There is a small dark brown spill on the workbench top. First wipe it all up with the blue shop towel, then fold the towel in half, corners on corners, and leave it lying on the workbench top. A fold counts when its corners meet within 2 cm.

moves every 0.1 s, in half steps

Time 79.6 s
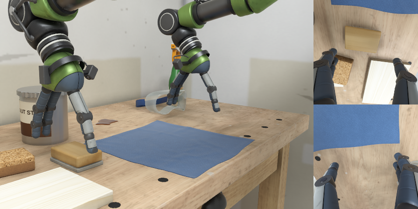C511 R526544489500600500422500562126t500425646i512574647m488574647e576458449 L458545402500600500578500438126t500575645i512426647m488426647e508458362

R504498497 L504498497t500499500i500501500m500501500
R492496493500492504500 L501494507506508501500t500491500i500509500m500509500
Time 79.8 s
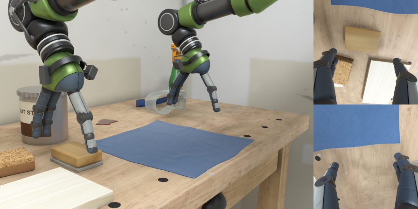C511 R526545489500600500422500562126t500425646i512574647m488574647e577458449 L458545402500600500578500438126t500574646i512427647m488427647e508458362

R478496486499478513500 L496486520514518503500t500488500i500512500m500512500
R459496475500462525500 L491480536525532505500t500489500i500511500m500511500
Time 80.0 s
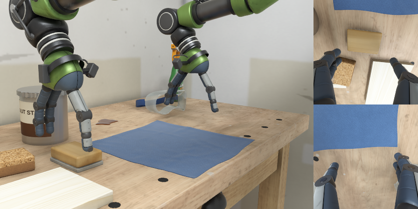C511 R525544488498600500419498559126t500425646i512574647m488574647e577459448 L457544404500600503576502435115t500567646i512434647m488434647e508459362

R443496466501446532500 L487476548531546506500t500489500i500511500m500511500
R436496458499436536500 L489476553536556506500t500489500i500511500m500511500
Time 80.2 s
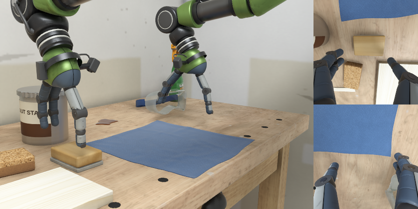C511 R520544486489599499412491547126t500425646i512574647m488574647e578461445 L456542408499599511568509427103t500561646i512440647m488440647e510460362

R434496454499430536500 L493476555536562509500t500489500i500511500m500511500
R439498453500428534500 L500478550535564510500t500489500i500511500m500511500
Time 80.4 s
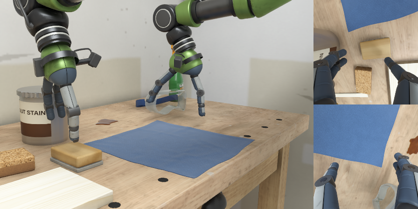C511 R512544481477597494405479524126t500425646i512574647m488574647e578463442 L455540414500597525549521416086t500552646i512449647m488449647e511461361

R444496449503428531500 L505480544534566509500t500489500i500511500m500511500
R451496448502426529500 L512482536531568510500t500489500i500511500m500511500
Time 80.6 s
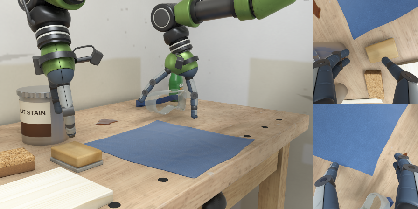C511 R507544477470595489405470503126t500425646i512574647m488574647e579465439 L455538418504594533532531410072t500545646i512456647m488456647e513463360

R456494446503424527500 L516484529527570513500t500489500i500511500m500511500
R462496445505424523500 L518488521525570513500t500489500i500512500m500512500
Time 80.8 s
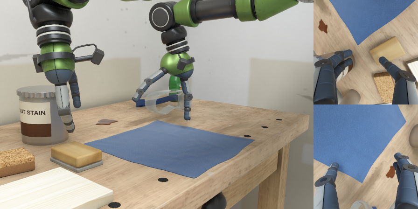C511 R503544472466592482409463482126t500425646i512574647m488574647e579466437 L457537421508591540512539409059t500539646i512462647m488462647e515465359

R466496445508424523500 L521488516522570514500t500488500i500512500m500512500
R473498444508424518500 L522490510517570514500t500488500i500512500m500512500
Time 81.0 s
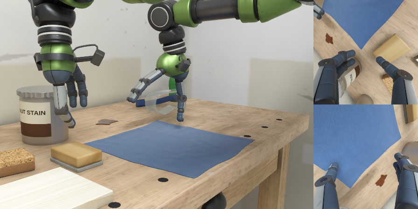C511 R500543467465591477418458461126t500425646i512574647m488574647e580468434 L458536422513589543491544411045t500531646i512470647m488470647e517467358

R479498447509422516500 L524492502514570517500t500495499i500504499m500504499
R482498449512422516500 L524494497511572517500t500485495i500512497m500512497
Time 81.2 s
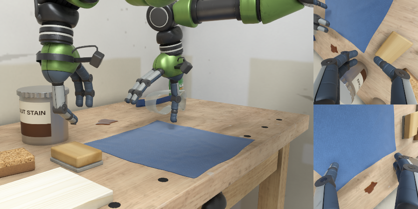C511 R499543464466590473427457447126t500425646i512574647m488574647e581469431 L460536423517588544476547415037t500527646i512473647m488473647e520469356

R488500452513422514500 L525496491509572521500t500497499i500502499m500502499
R490498456517422511500 L524496486506572522500t500488497i500510498m500510498
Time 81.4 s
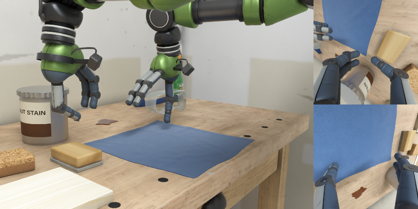C511 R497543460469590468443456430126t500425646i512574647m488574647e582471429 L462535422521588542456547423025t500521643i512478645m488478645e522471354

R495500459518424508500 L522498480504572523500t500503502i500500501m500500501
R496500461521424507500 L520498477499570522500t500493498i500506499m500506499
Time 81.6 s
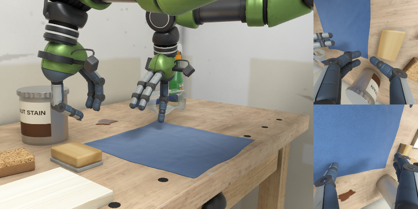C511 R497543456474591467462459417126t500425646i512574647m488574647e583472427 L464535421524589539438545435020t500518643i512481645m488481645e525473352

R499500465522424505500 L517498473495570525500t500505502i500497501m500497501
R500500470523424504500 L515498469494570527500i500497501m500497501
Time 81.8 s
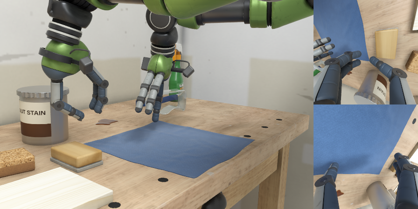C511 R496544453482593468487465407126t500425646i512574647m488574647e585473424 L465535418525592531420538453021t500519644i512481645m488481645e528475350

R500498475526424503500 L512498466492570527500
R503498479529426502500 L508498461489568528500
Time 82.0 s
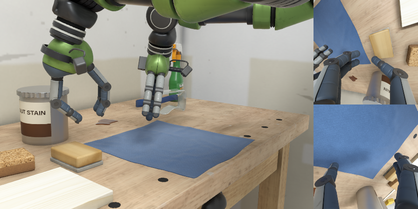C511 R497544451488595472509473404126t500425646i512574647m488574647e586474422 L466535415523594524409530470027t500522645i512478646m488478646e531477348

R502496480530426500500 L503496461487566532500
R499494486532428499500 L500492459484564533500
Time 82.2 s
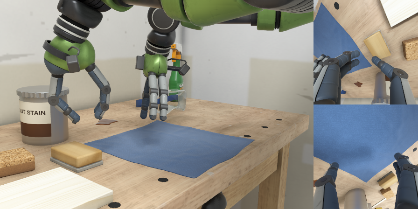C511 R497544449494597478529481406126t500425646i512574647m488574647e588475420 L466535411518597516403521487027t500523645i512478646m488478646e535479345

R497492489535428499500 L497490460482562533500
R497490494535436499500 L494488460480556532500
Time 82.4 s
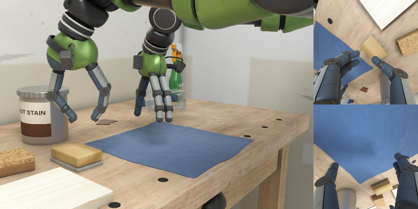C511 R496543449498599488548490413126t500425646i512574647m488574647e589476418 L465534408511599508401511504027t500523645i512478646m488478646e538480342

R498490495530444498500 L493488467482550529500
R499492497522462498500 L496490475488536521500
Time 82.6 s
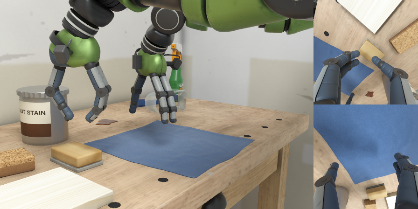C511 R496542449500600495559496419126t500425646i512574647m488574647e591477417 L465534405505600503401505515027t500523645i512478646m488478646e541481340

R501494498512478500500 L499494486493520512500
hold
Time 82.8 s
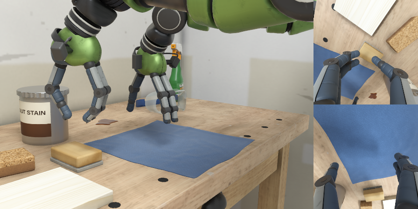C511 R496542449500600500566500425126t500425646i512574647m488574647e591477416 L464533404500600500403500523027t500523645i512478646m488478646e542482338

hold
hold
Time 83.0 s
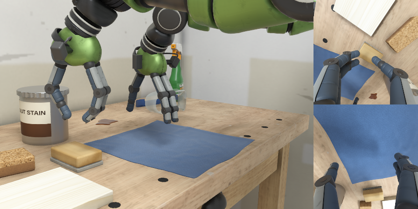C511 R496542449500600500567500425126t500425646i512574647m488574647e592478416 L464533404500600500403500524027t500523645i512478646m488478646e542482338

hold
hold
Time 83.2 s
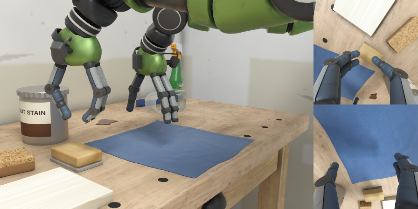C511 R496542449500600500566500425126t500425646i512574647m488574647e592478416 L464533404500600500403500524027t500523645i512478646m488478646e542482338

hold
R504498497 L505498498
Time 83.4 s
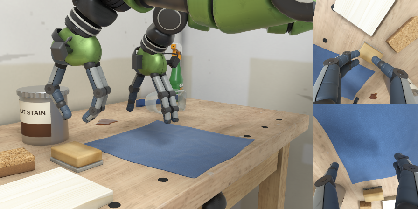C511 R496542449500600500566500425126t500425646i512574647m488574647e592478416 L464533404500600500403500523027t500523645i512478646m488478646e542482338

hold
hold
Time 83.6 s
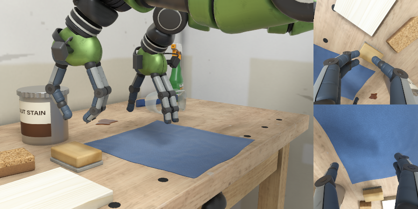C511 R496542448500600500566500425126t500425646i512574647m488574647e592478416 L464533403500600500403500523027t500523645i512478646m488478646e543482338

R503498499
L503498499
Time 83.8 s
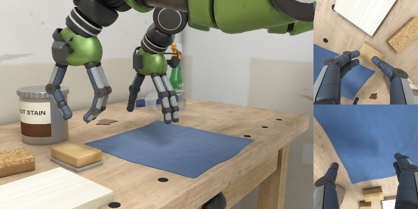C511 R496542448500600500566500425126t500425646i512574647m488574647e592478416 L464533404500600500403500523027t500523645i512478646m488478646e543482338

hold
hold
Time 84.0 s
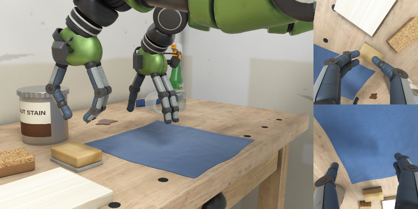C511 R496542448500600500566500425126t500425646i512574647m488574647e592478416 L464533404500600500403500523027t500523645i512478646m488478646e543482338

R503496499
L503496499
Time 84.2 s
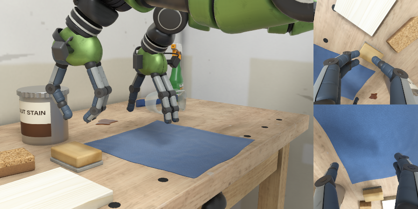C511 R496542448500600500566500425126t500425646i512574647m488574647e592478416 L464533403500600500403500523027t500523645i512478646m488478646e543482338

Re497508501 Le496508503
Re497516501 Le495516504
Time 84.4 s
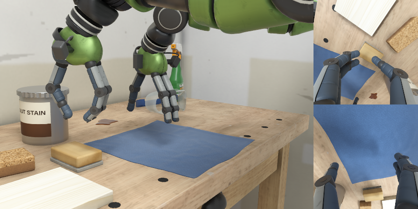C511 R496542448500600500566500425126t500425646i512574647m488574647e592478416 L464533403500600500403500523027t500523645i512478646m488478646e543482338

Re497524501 Le495522504
Re497526501 Le495526504
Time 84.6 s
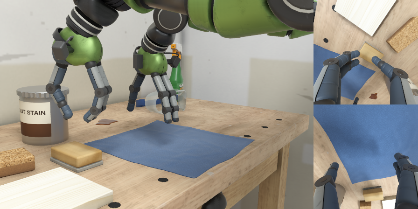C511 R496542448500600500566500425126t500425646i512574647m488574647e592480416 L464533403500600500403500523027t500523645i512478646m488478646e543484338

Re497530501 Le494530506
Re497536501 Le494534506
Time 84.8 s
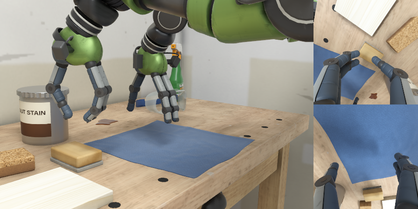C511 R496542448500600500566500425126t500425646i512574647m488574647e592482416 L464533403500600500403500523027t500523645i512478646m488478646e542487338

Re497540501 Le492538507
Re496542500 Le491542509
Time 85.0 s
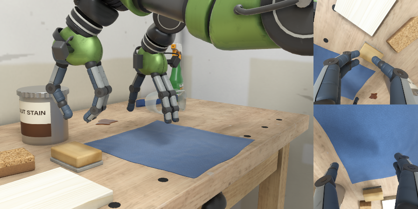C511 R496542448500600500566500425126t500425646i512574647m488574647e593486416 L464533403500600500403500523027t500523645i512478646m488478646e542490339

Re495546502 Le491544509
Re493548501 Le490546510
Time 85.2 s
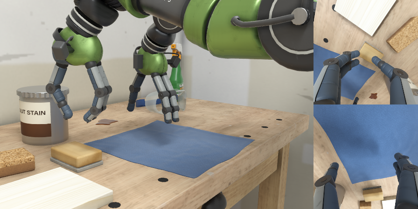C511 R496542448500600500566500425126t500425646i512574647m488574647e592490416 L464533403500600500403500523027t500523645i512478646m488478646e542494339

Re492548502 Le489548512
Re490548501 Le486548513
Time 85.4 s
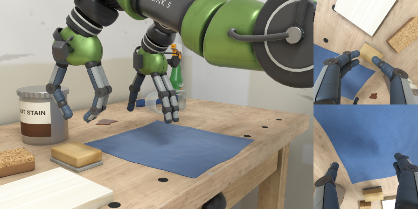C511 R496542448500600500566500425126t500425646i512574647m488574647e592494416 L464533403500600500403500523027t500523645i512478646m488478646e541498340

Re489548503 Le486548513
Re489548503 Le485548515
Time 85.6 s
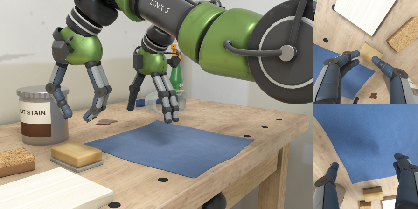C511 R496542448500600500566500425126t500425646i512574647m488574647e592498416 L464533404500600500403500523027t500523645i512478646m488478646e540502341

Re487548502 Le485546515
Re486546504 Le484546516
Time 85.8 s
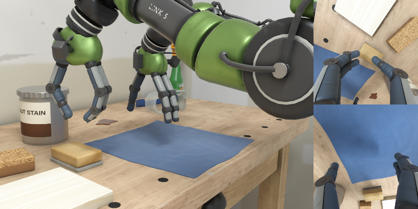C511 R496542448500600500566500425126t500425646i512574647m488574647e591502416 L464533403500600500403500523027t500523645i512478646m488478646e539506342

Re485546503 Le484544516
Re485546503 Le481544517
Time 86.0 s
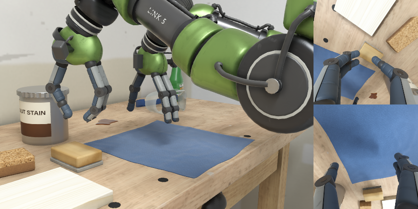C511 R496542448500600500566500425126t500425646i512574647m488574647e590506416 L464533404500600500403500523027t500523645i512478646m488478646e538510343

Re484546505 Le481544517
Re482544504 Le480544519
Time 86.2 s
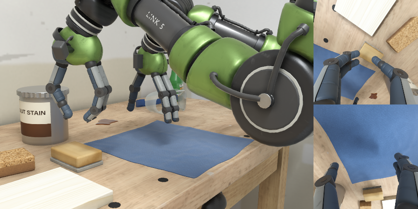C511 R496542448500600500566500425126t500425646i512574647m488574647e589510417 L464533403500600500403500523027t500523645i512478646m488478646e537514344

Re482544504 Le480542519
Re481542506 Le480542519
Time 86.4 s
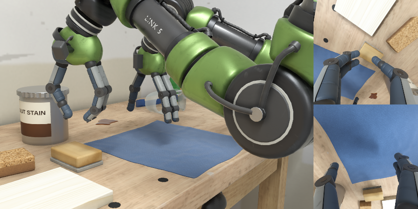C511 R496542448500600500566500425126t500425646i512574647m488574647e588514417 L464533403500600500403500523027t500523645i512478646m488478646e536518345

Re482538504 Le481536517
Re484532505 Le484530516
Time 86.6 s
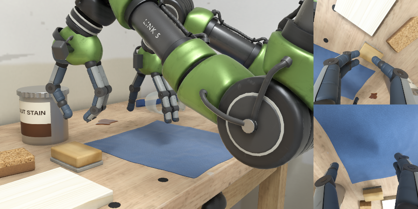C511 R496542448500600500566500425126t500425646i512574647m488574647e586518417 L464533403500600500403500523027t500523645i512478646m488478646e534521347

Re486524504 Le486524513
R503500499e489520503 L503500499e490518510
